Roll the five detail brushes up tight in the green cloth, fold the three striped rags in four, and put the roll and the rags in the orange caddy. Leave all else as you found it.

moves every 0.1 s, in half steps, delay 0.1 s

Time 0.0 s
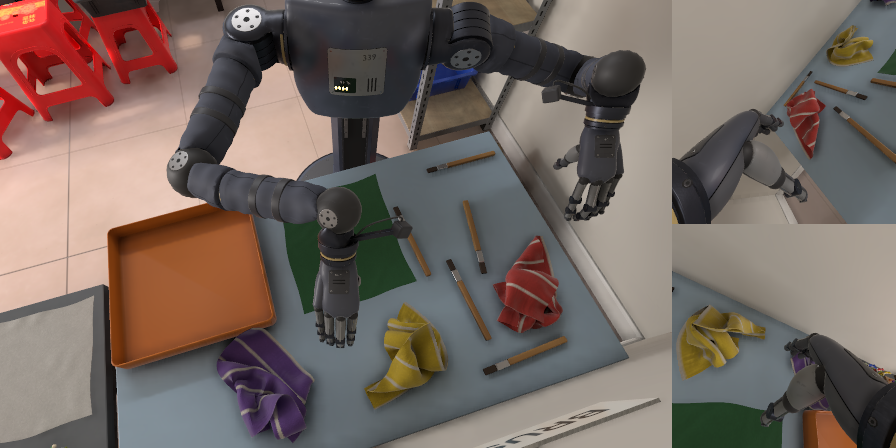C563 R499685297500600500498500400096t515488623i521606624m504606625r487607622l472604602e427655354 L608673354500600500501500600096t515512623i521394624m504394625r487393622l472396602e638674433

hold
R500498500
R500496500
R500490500e500490500 Le497498503
R500486500e500484500 Le494498507
R500482500e500482500 Le492496508
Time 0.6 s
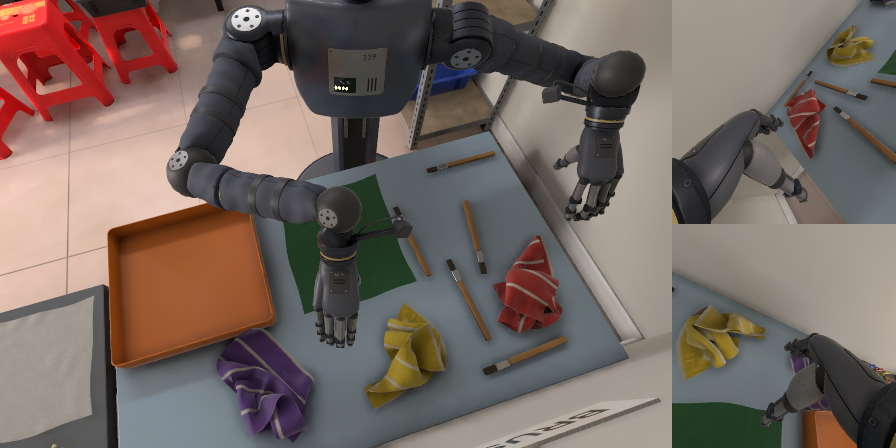C563 R499684297500600500498500400096t515488623i521606624m504606625r487607622l472604602e427654354 L608673354500600500501500600096t515512623i521394624m504394625r487393622l472396602e638674433

R500480502e500480500 L500502502e491496510
R500476500e500476500 Le491494512
R500472500e500472500 L500502500e491492512
R500468500e500468500 Le489490514
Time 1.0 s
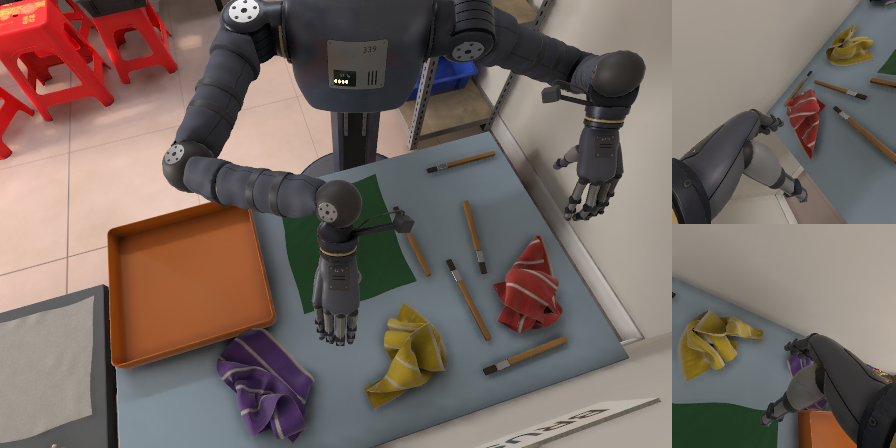C563 R499680297500600500498500400096t515488623i521606624m504606625r487607622l472604602e427649354 L608673354500600500502500600096t515512623i521394624m504394625r487393622l472396602e636673435

R500464502e500464500 Le486490515
R500462502e500462500 Le484488517
R500462500e500460500 Le483484519
R500460500e500458500 Le483482521
